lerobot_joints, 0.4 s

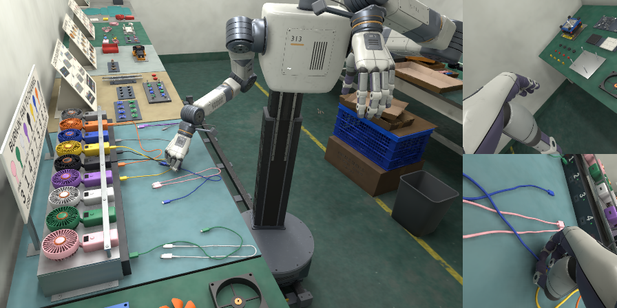R joints -47 -9 41 124 30 -43 -29, 165 -447 -4, -5 -20 -98, 95 -30 1, 0, tips 17 44 106, 19 56 107, 7 44 68, -9 40 60, -21 40 55. L joints 104 12 -74 81 66 -97 64, 607 -15 498, 0 0 -100, -100 0 0, 96, tips 15 12 123, 21 -106 124, 4 -106 125, -13 -107 122, -28 -104 102. Torso joints 792. Base. Camera 1285 -321 791, -84 6 -54, 4 100 5
{"right_j1.pos": -47.1, "right_j2.pos": -9.0, "right_j3.pos": 41.1, "right_j4.pos": 123.9, "right_j5.pos": 29.8, "right_j6.pos": -42.8, "right_j7.pos": -28.5, "right_grip.pos": 0, "right_thumb_x.pos": 17.1, "right_thumb_y.pos": 43.9, "right_thumb_z.pos": 105.7, "right_index_x.pos": 18.7, "right_index_y.pos": 56.4, "right_index_z.pos": 106.5, "right_middle_x.pos": 6.7, "right_middle_y.pos": 43.7, "right_middle_z.pos": 68.1, "right_ring_x.pos": -9.5, "right_ring_y.pos": 39.9, "right_ring_z.pos": 60.4, "right_little_x.pos": -20.7, "right_little_y.pos": 40.1, "right_little_z.pos": 54.6, "left_j1.pos": 103.6, "left_j2.pos": 12.3, "left_j3.pos": -73.8, "left_j4.pos": 81.2, "left_j5.pos": 65.7, "left_j6.pos": -96.5, "left_j7.pos": 64.3, "left_grip.pos": 100, "left_thumb_x.pos": 15.1, "left_thumb_y.pos": 12.0, "left_thumb_z.pos": 123.1, "left_index_x.pos": 21.1, "left_index_y.pos": -105.7, "left_index_z.pos": 124.2, "left_middle_x.pos": 4.0, "left_middle_y.pos": -106.2, "left_middle_z.pos": 125.3, "left_ring_x.pos": -12.5, "left_ring_y.pos": -106.9, "left_ring_z.pos": 121.6, "left_little_x.pos": -28.1, "left_little_y.pos": -104.4, "left_little_z.pos": 102.2, "t1.pos": 792.3, "forward.pos": 0.0, "left.pos": 0.0, "turn_left.pos": 0.0}

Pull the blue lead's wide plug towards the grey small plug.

{"right_j1.pos": -49.7, "right_j2.pos": -7.7, "right_j3.pos": 39.2, "right_j4.pos": 127.2, "right_j5.pos": 27.3, "right_j6.pos": -43.9, "right_j7.pos": -23.7, "right_grip.pos": 0, "right_thumb_x.pos": 18.6, "right_thumb_y.pos": 49.2, "right_thumb_z.pos": 102.7, "right_index_x.pos": 19.5, "right_index_y.pos": 50.2, "right_index_z.pos": 104.3, "right_middle_x.pos": 6.7, "right_middle_y.pos": 43.7, "right_middle_z.pos": 63.2, "right_ring_x.pos": -9.5, "right_ring_y.pos": 40.0, "right_ring_z.pos": 58.2, "right_little_x.pos": -21.1, "right_little_y.pos": 40.9, "right_little_z.pos": 52.0, "left_j1.pos": 103.6, "left_j2.pos": 12.3, "left_j3.pos": -73.8, "left_j4.pos": 81.2, "left_j5.pos": 65.7, "left_j6.pos": -96.5, "left_j7.pos": 64.3, "left_grip.pos": 100, "left_thumb_x.pos": 15.1, "left_thumb_y.pos": 12.0, "left_thumb_z.pos": 123.1, "left_index_x.pos": 21.1, "left_index_y.pos": -105.7, "left_index_z.pos": 124.2, "left_middle_x.pos": 4.0, "left_middle_y.pos": -106.2, "left_middle_z.pos": 125.3, "left_ring_x.pos": -12.5, "left_ring_y.pos": -106.9, "left_ring_z.pos": 121.6, "left_little_x.pos": -28.1, "left_little_y.pos": -104.4, "left_little_z.pos": 102.2, "t1.pos": 792.1, "forward.pos": 0.0, "left.pos": 0.0, "turn_left.pos": 0.0}
